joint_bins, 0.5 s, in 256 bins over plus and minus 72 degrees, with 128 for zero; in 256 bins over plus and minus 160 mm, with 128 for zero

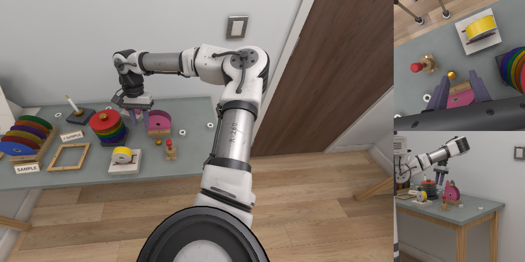R joints 17 110 -100 93 -57 84 69, 664 258 153, -24 0 -97, -1 100 0, 36. Torso joints 610. Base. Camera 247 7 617, 65 5 -76, 8 -100 0

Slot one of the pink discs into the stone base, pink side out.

136 127 133 131 111 122 217 53 128 128 128 128
